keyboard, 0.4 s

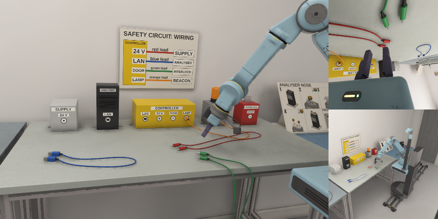R 174 325 922, -41 90 15, -35 -1 -94, 26. Base. Camera 1230, 1 25 97, 100 -6 0

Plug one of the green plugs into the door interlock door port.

> d3 f23 s25 q7
